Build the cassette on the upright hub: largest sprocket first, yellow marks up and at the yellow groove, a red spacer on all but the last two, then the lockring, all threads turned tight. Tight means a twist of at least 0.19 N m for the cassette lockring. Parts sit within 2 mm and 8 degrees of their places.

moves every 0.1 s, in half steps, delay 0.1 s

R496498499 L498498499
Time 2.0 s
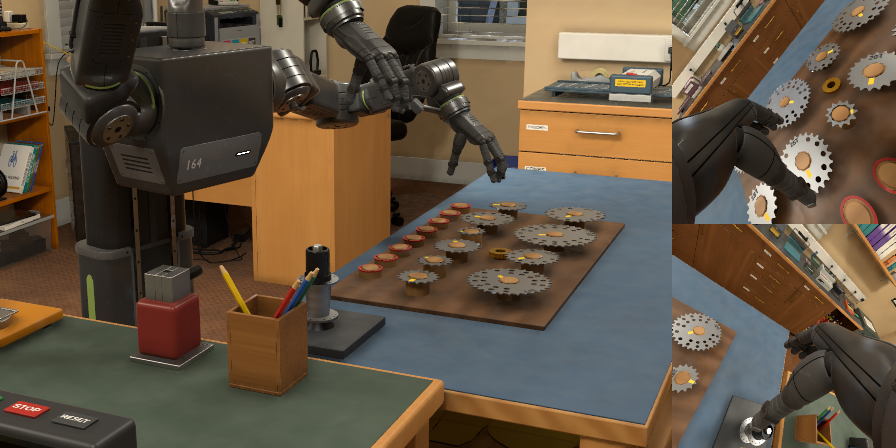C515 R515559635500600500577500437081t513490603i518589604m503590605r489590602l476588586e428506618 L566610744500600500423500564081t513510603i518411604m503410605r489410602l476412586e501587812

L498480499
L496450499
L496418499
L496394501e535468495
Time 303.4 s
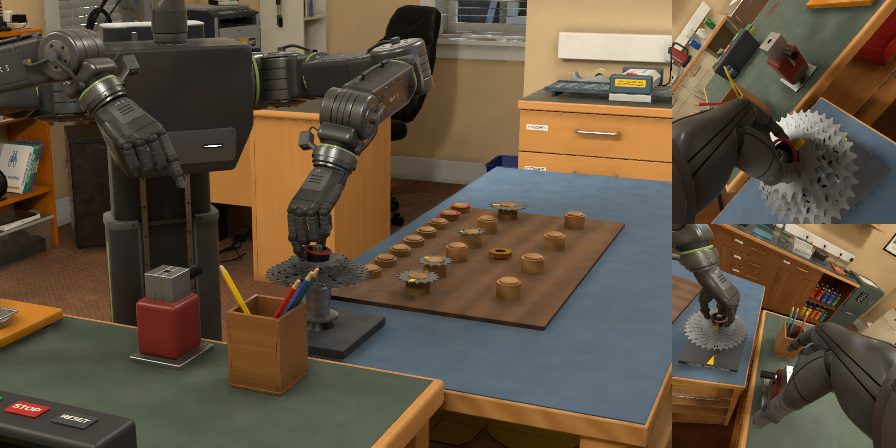C515 R440580605521596520569500428058t512491604i512587604m505537562r492534555l482532550e348555646 L491609614507599510559488580019t513484605i513440605m505464562r492466555l482467549e529555698

Li500499500
Lt498497500i500499500
hold
hold
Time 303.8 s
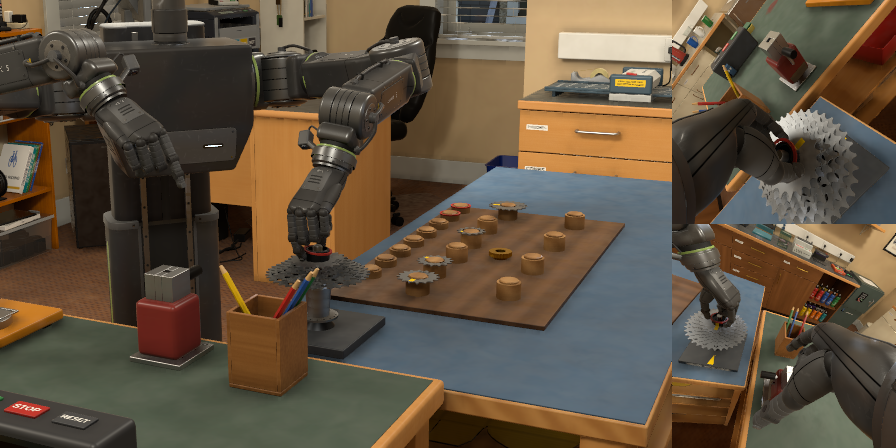C515 R440580605521596520569500428058t512491604i512587604m505537562r492534555l482532550e348555646 L491609614507599510559487580019t513483605i513440605m505464562r492466555l482467550e528554697

Li500499500
Lt499496499
hold
hold
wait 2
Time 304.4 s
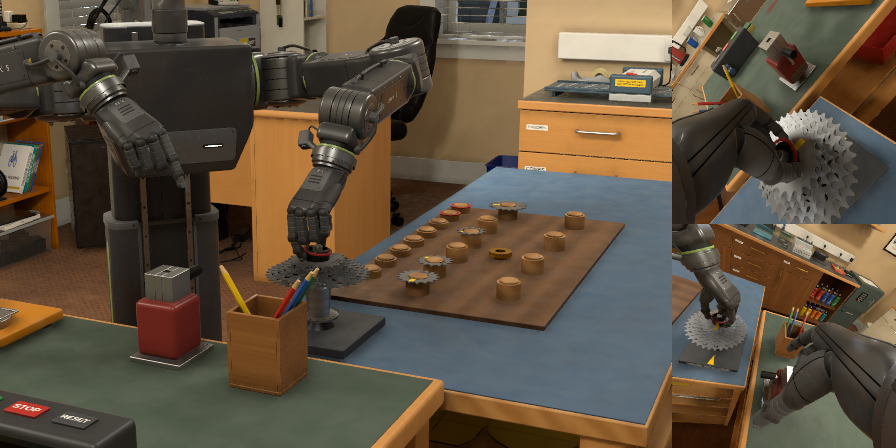C515 R440580605521596520569500428058t512491604i512587604m505537562r492534555l482532550e348555646 L491609615507599510559487580019t513483604i513439605m505464562r492466555l482467550e528554697

Li500499501
hold
Lt498496500
L499500502
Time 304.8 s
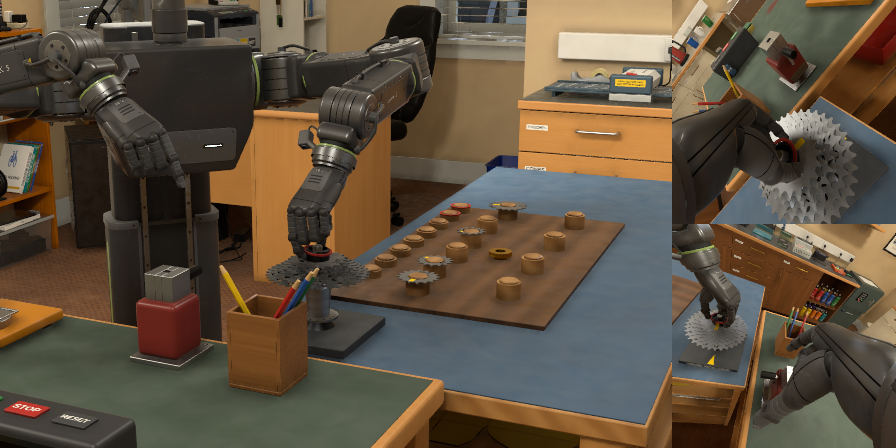C515 R440580605521596520569500428058t512491604i512587604m505537562r492534555l482532550e348555646 L491609615507599510559488580019t513483605i513439606m505464562r492466555l482467550e528554697

hold
Lt498495499i499499500
hold
Lt499495499
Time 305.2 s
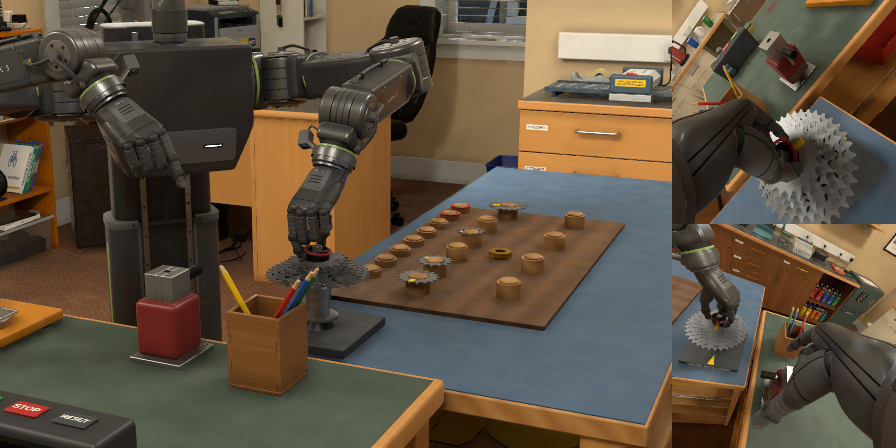C515 R440580605521596520569500428058t512491604i512587604m505537562r492534555l482532550e348555646 L491609615507599510559488580019t512483605i513439606m505464562r492466555l482467550e528554697

Li500499499
Li500500499
hold
hold
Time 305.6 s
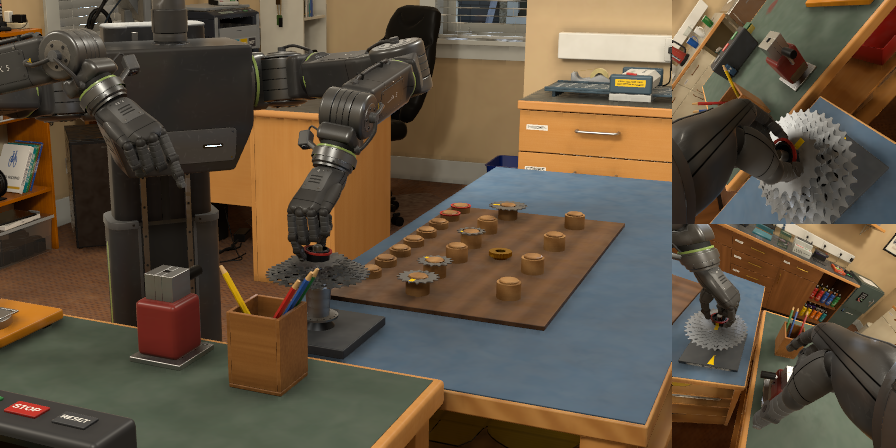C515 R440580605521596520569500428058t512491604i512587604m505537562r492534555l482532550e348555646 L491609615507599510559487580018t513482605i512439605m505464562r492466555l482467550e528554697

hold
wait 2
Lt499495498
hold
Lt498498499i500498501
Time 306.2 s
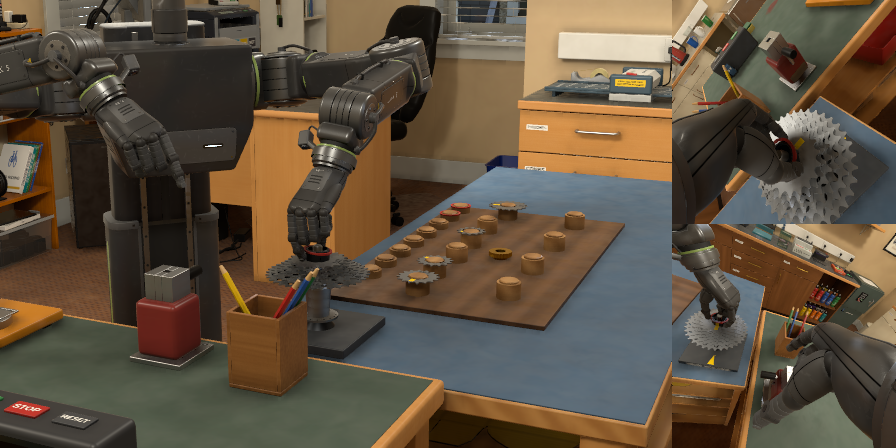C515 R440580605521596520569500428058t512491604i512587604m505537562r492534555l482532550e348555646 L491609615507599510559487580018t513482605i512439605m505464562r492466555l482467550e528554697

L499500498
L497498495i500498501
L497500495t498498499i500498500
L497500495t499497500i500498500
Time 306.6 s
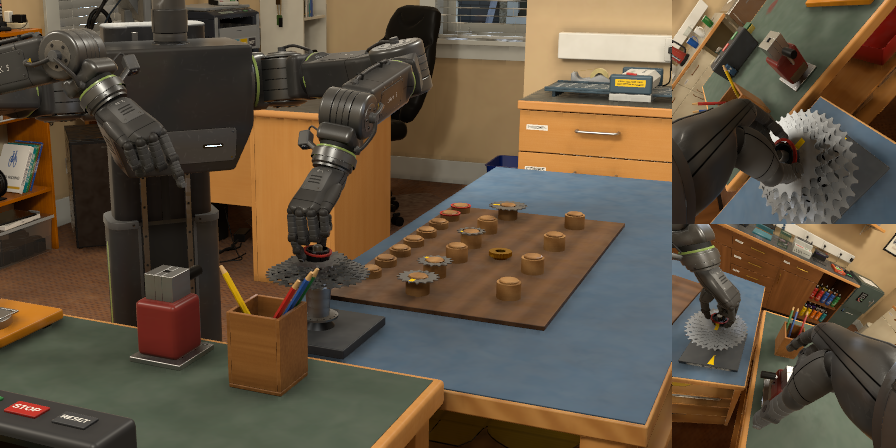C515 R440580605521596520569500428058t512491604i512587604m505537562r492534555l482532550e348555646 L491609614507599510559487580020t512484604i513438606m505464562r492466555l482467550e528554697

Li500498500
L499500498
Li500498500
Lt498494499
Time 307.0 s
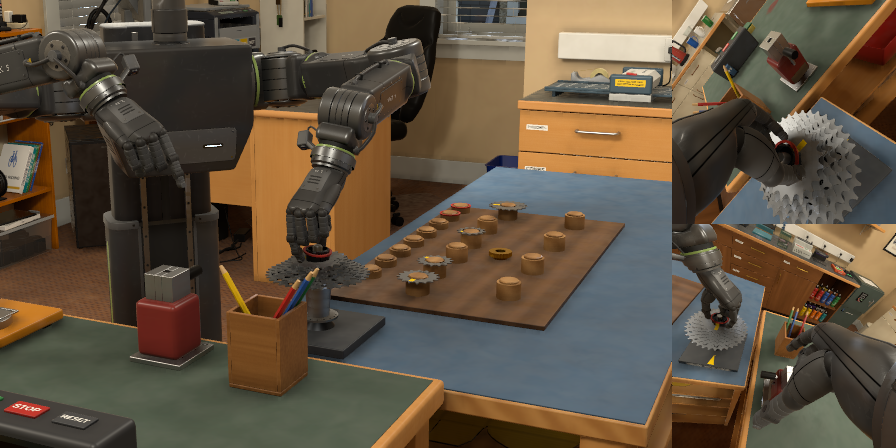C515 R440580605521596520569500428058t512491604i512587604m505537562r492534555l482532550e348555646 L491609614507599510559487580023t513486605i513437606m505464562r492466555l482467550e527555696

Lt498493499
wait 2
Lt498492499
hold
Lt497491499
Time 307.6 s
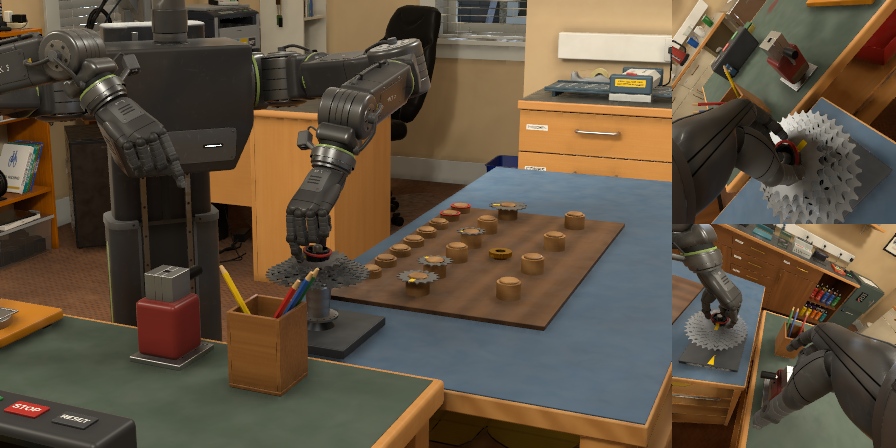C515 R440580605521596520569500428058t512491604i512587604m505537562r492534555l482532550e348555646 L491609614507599510559487580024t513486605i513436605m505464562r492466555l482467550e527555696

Li499500500
Lt497493499i500498500
Lt497499499i500492499
L500500500t497503499i500488499
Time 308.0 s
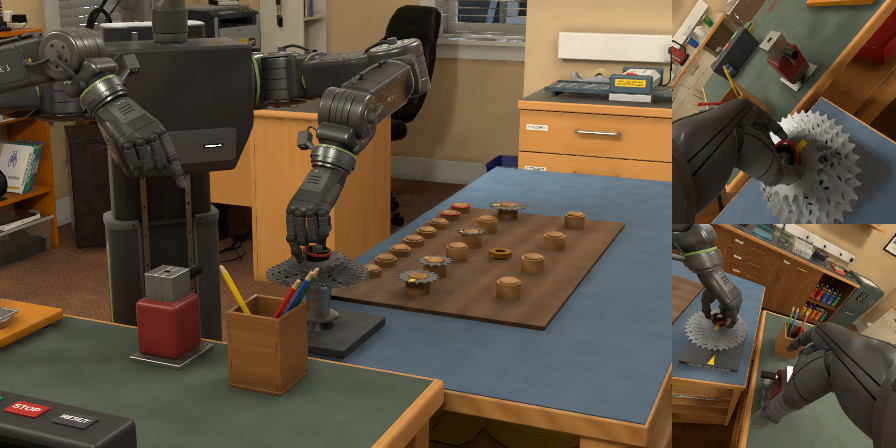C515 R440580605521596520569500428058t512491604i512587604m505537562r492534555l482532550e348555646 L491609614507599510559487580024t513486605i512436605m505464562r492466555l482467550e527555696

Lt497504499i500488499
L501498502t497503500i500492500
L501488504500498500500t498503500e498488501
L500476506t499502500
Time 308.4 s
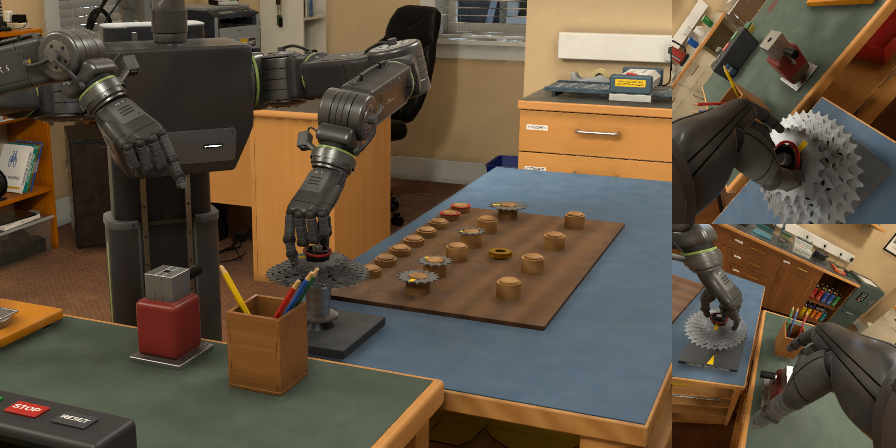C515 R440580605521596521569500428058t512491604i512587604m505537562r492534555l482532550e348555646 L491609613507599510559487580035t510491604i512423605m505464562r492466555l482467550e527555696

L503464505498490501500t501502500i500503500
L505458504493480504500t502502500i500505500
L510458503490468506500t502501500
L510466503488462507500
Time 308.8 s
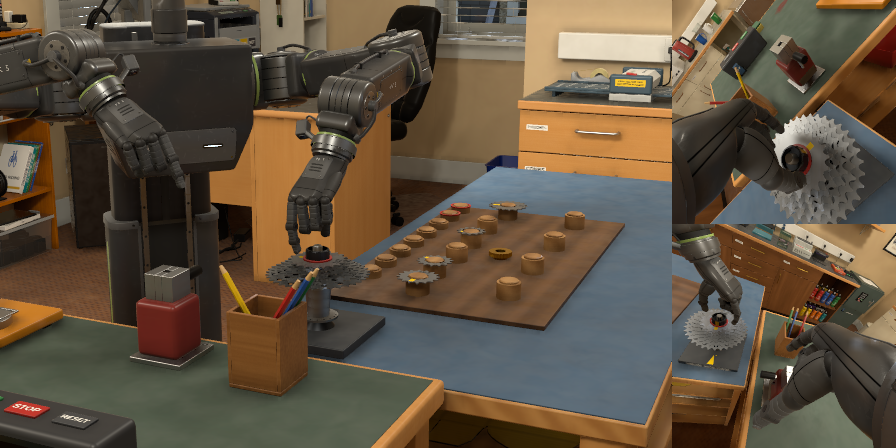C515 R440580605521596520569500428058t512491604i512587604m505537562r492534555l482532550e348555646 L491604613505599509554490584036t511493604i513426605m505464562r492466555l482467550e528551698

L510470501486460506500t501500500
L510474501486458506500
L508480502488468505500
hold
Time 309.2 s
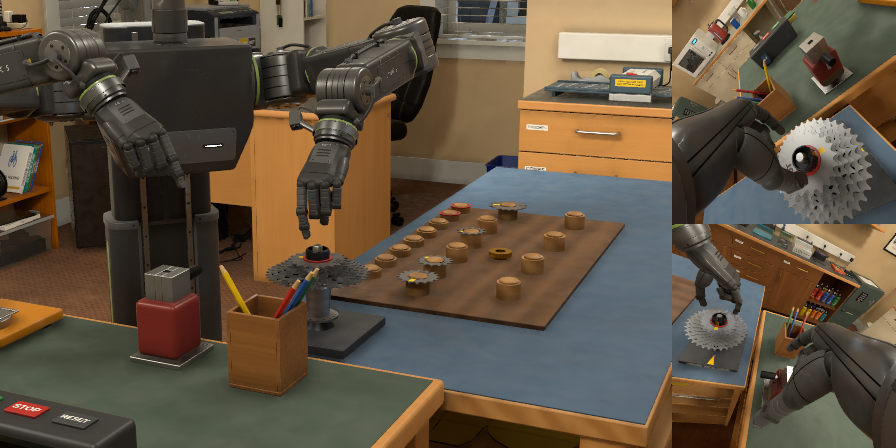C515 R440580605521596521569500428058t512491604i512587604m505537562r492534555l482532550e348555646 L493599613501600502534498594035t512493604i513427605m505464562r492466555l482467550e530547702

hold
hold
L499498502500498500500
hold
hold
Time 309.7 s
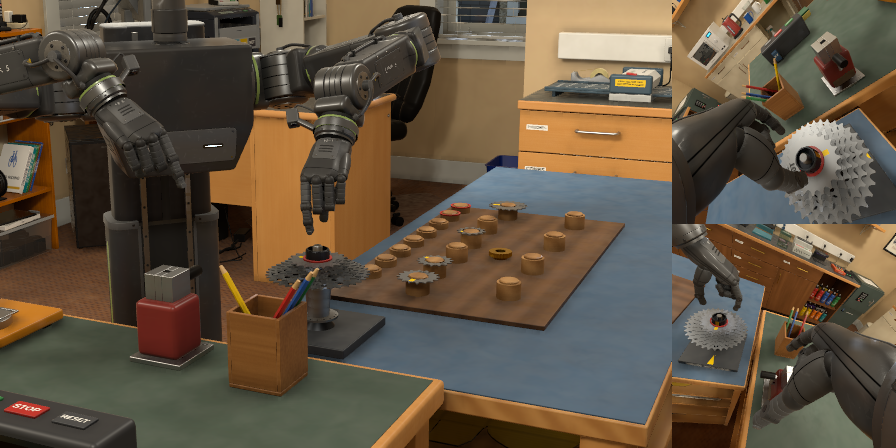C515 R440580605521596521569500428058t512491604i512587604m505537562r492534555l482532550e348555646 L493598613500600500528500596035t512493604i513427605m505464562r492466555l482467550e531545703

hold
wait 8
B500501506
B499504515
B498507525
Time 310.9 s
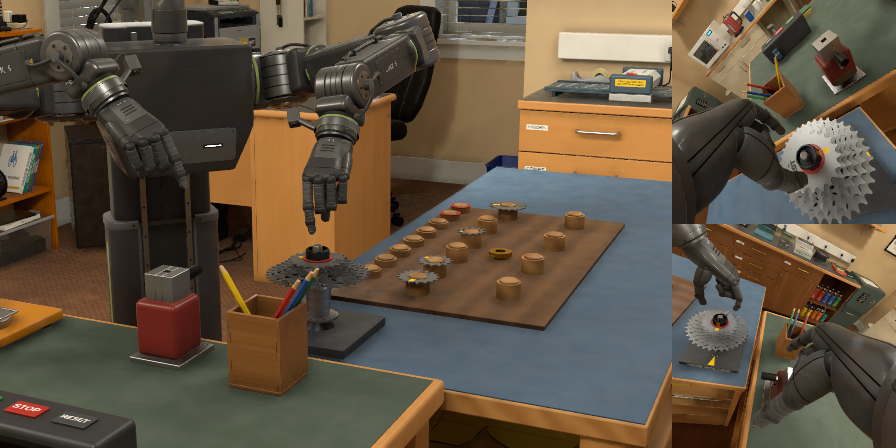C515 R441580605521595521570500429058t512491604i512587604m505537562r492534555l482532550e349555645 L495598614500600500527500596035t512493604i513427605m505464562r492466555l482467550e532545704

B497509534
B496511543
B496513552
B495514559
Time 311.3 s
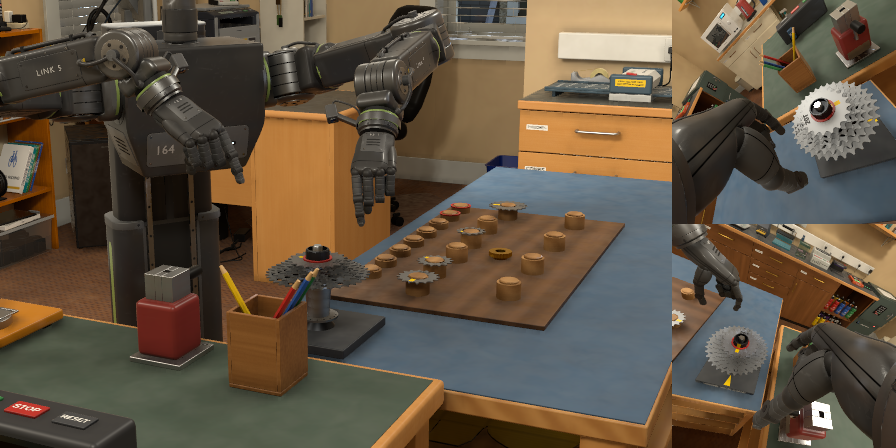C515 R461580612519596523578500437058t512491604i512587604m505537562r492534555l482532550e363555641 L513598626500600500516500599035t512493604i513427605m505464562r492466555l482467550e539545718

B494516565
B494518571
B494519575
B493519578
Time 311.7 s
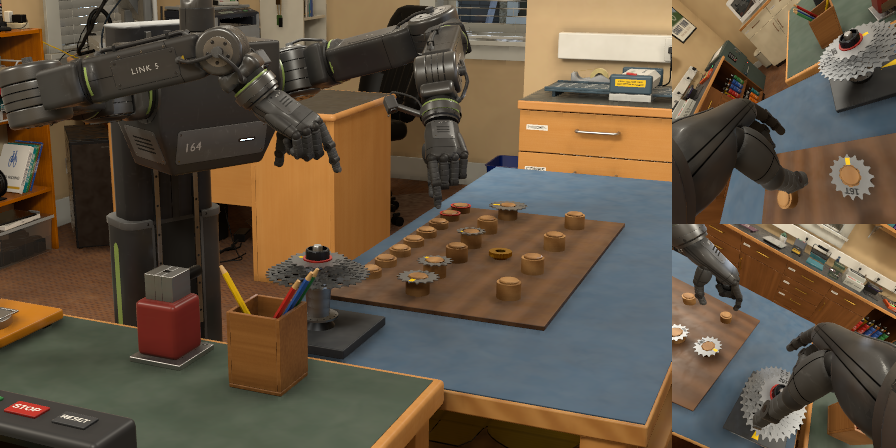C515 R499580631513596527590500457058t512491604i512587604m505537562r492534555l482532550e399555636 L546598657500600500492500600035t512493604i513427605m505464562r492466555l482467550e550545755

B493520580
B493520580
B493519579
B493519577
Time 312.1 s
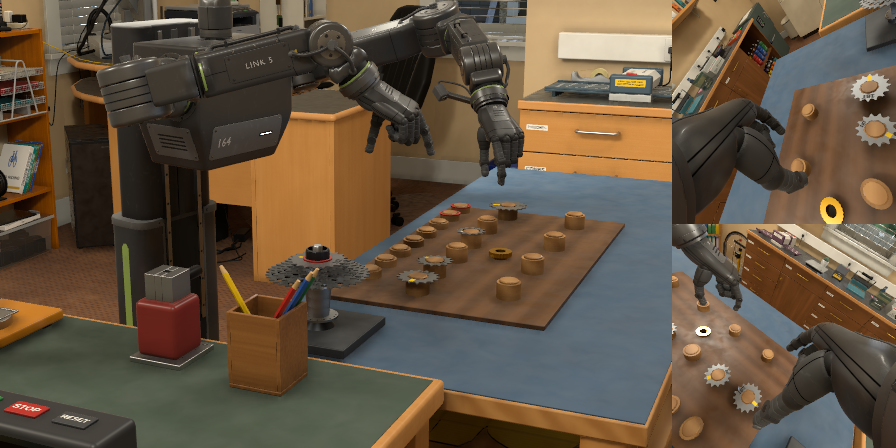C515 R529580656507596529597500477058t512491604i512587604m505537562r492534555l482532550e426555639 L570598691499600500471500596035t512493604i513427605m505464562r492466555l482467550e553545783

B494518573
B494517568
B495516563
B495514556
